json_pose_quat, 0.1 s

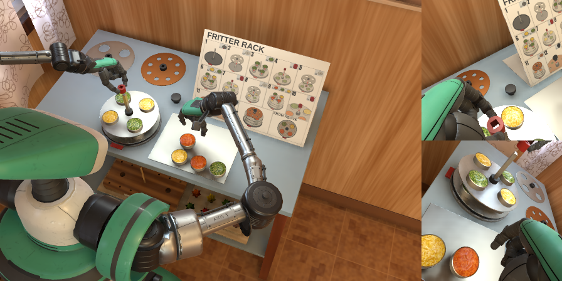R 522 -90 92, 0 -1 -100, 17 98 -1, 42, tips 15 7 125, 15 85 126, 6 44 74, -10 40 66, -21 39 59. L 504 159 188, -5 -40 -92, -99 13 0, 9, tips 15 -31 124, 15 -66 125, 7 -45 63, -10 -42 56, -22 -42 51. Base. Camera -187 -507 1213, 51 25 -83, 43 -90 -1
{"right": {"position": [0.522, -0.090, 0.092], "rotation": [0.000, -0.087, -0.996, 0.004], "gripper": 0.042, "thumb": [0.015, 0.007, 0.125], "index": [0.015, 0.085, 0.126], "middle": [0.006, 0.044, 0.074], "ring": [-0.010, 0.040, 0.066], "little": [-0.021, 0.039, 0.059]}, "left": {"position": [0.504, 0.159, 0.188], "rotation": [0.154, 0.644, -0.737, 0.137], "gripper": 0.009, "thumb": [0.015, -0.031, 0.124], "index": [0.015, -0.066, 0.125], "middle": [0.007, -0.045, 0.063], "ring": [-0.010, -0.042, 0.056], "little": [-0.022, -0.042, 0.051]}, "base": [0.000, 0.000, 0.000]}

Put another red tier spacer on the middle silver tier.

{"left": {"position": [0.502, 0.154, 0.187], "rotation": [0.153, 0.640, -0.740, 0.139], "gripper": 0.000, "thumb": [0.016, -0.043, 0.120], "index": [0.018, -0.054, 0.122], "middle": [0.007, -0.045, 0.062], "ring": [-0.011, -0.042, 0.057]}}
